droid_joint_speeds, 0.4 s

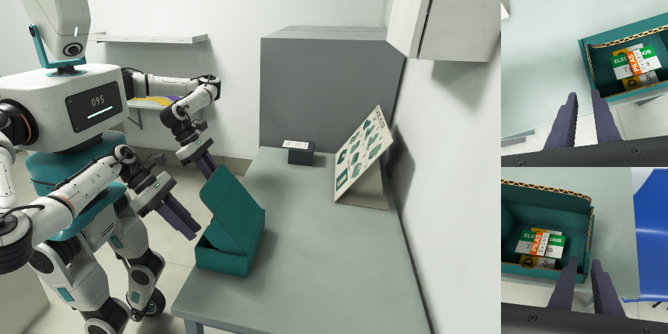R joints 68 41 -88 133 27 -92 89, 464 -124 123, 68 2 -74, 2 -100 0, 22. L joints 83 34 -93 126 49 -90 86, 461 97 139, 54 0 -84, -11 -99 -7, 22. Torso joints 376. Base. Camera 777 -693 650, -23 85 -47, 97 26 0

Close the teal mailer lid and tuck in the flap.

[0.18, 0.47, 0.32, -0.24, 1.13, 0.48, -0.64, 0.83, 0.38, 0.07, 0.21, -0.21, 0.87, -0.02, -1.35, 1.00, 0.002, 0.000, 0.000, 0.000]
